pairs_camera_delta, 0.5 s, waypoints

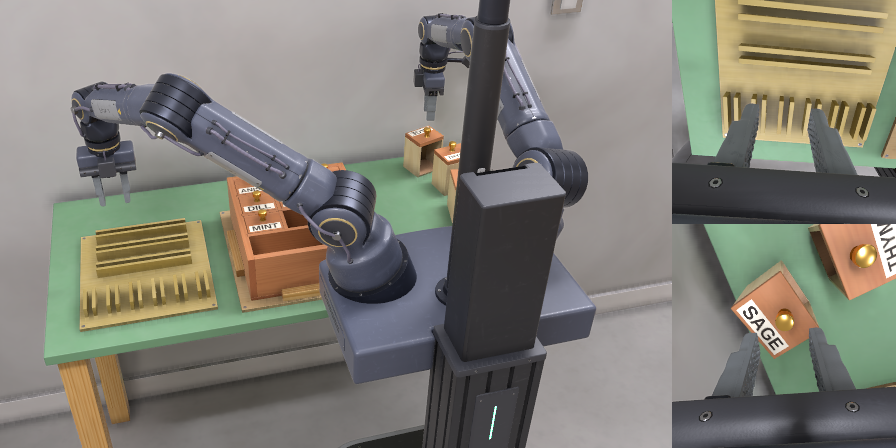R 242 -292 2046, 0 80 59, 4 59 -80, 40. L -467 -56 1663, 0 81 59, 97 -15 20, 40. Base. Camera 1147, 0 -81 -59

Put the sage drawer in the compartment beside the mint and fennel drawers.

R: position x=+0 y=+44 z=+32 | L: rotation rx=+0.0 ry=+0.0 rz=+0.0 | base forward=+0 left=+0 turn_left=+0.0
